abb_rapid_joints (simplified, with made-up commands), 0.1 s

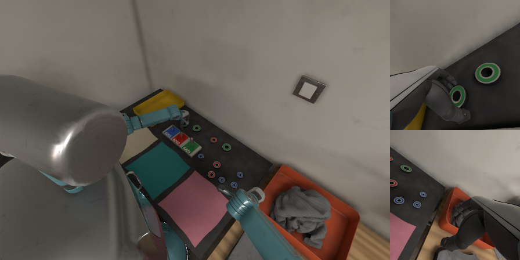R joints 101 43 -119 120 -140 64 -84, 470 -170 177, 0 0 -100, 100 0 0, 60, tips 15 9 124, 21 84 125, 4 84 125. L joints 30 35 -21 67 13 -56 47, 550 457 14, 0 0 -100, -82 -57 0, 68, tips 15 -5 124, 21 -88 125, 4 -88 125. Torso joints 378. Base. Camera 156 -252 903, 36 54 -76, 84 -55 1
T_ROB_R: MoveAbsJ [100.6,42.6,-119.4,120.2,-140.0,64.1,-83.8], v10, fine, tool0;
T_ROB_R: g_MoveTo 59.8;
T_ROB_R: Set_thumb [15.1,9.3,124.4];
T_ROB_R: Set_index [21.1,84.1,125.4];
T_ROB_R: Set_middle [4.2,84.1,125.1];
T_ROB_L: MoveAbsJ [29.6,34.7,-21.3,66.7,13.1,-56.3,47.1], v10, fine, tool0;
T_ROB_L: g_MoveTo 67.9;
T_ROB_L: Set_thumb [15.4,-5.0,124.1];
T_ROB_L: Set_index [21.0,-88.0,125.4];
T_ROB_L: Set_middle [4.3,-87.8,125.0];
Set_torso [377.9];
Set_base [0.0,0.0,0.0];

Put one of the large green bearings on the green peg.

T_ROB_R: g_MoveTo 59.9;
T_ROB_R: Set_thumb [14.8,8.8,124.2];
T_ROB_R: Set_index [21.0,83.8,125.2];
T_ROB_R: Set_middle [4.2,83.9,125.1];
T_ROB_L: MoveAbsJ [29.5,34.8,-21.3,66.8,13.2,-56.4,47.0], v10, fine, tool0;
T_ROB_L: g_MoveTo 63.7;
T_ROB_L: Set_thumb [15.4,-8.5,124.1];
T_ROB_L: Set_index [21.0,-86.0,125.4];
T_ROB_L: Set_middle [4.3,-87.2,125.5];
Set_base [-0.1,0.0,0.0];
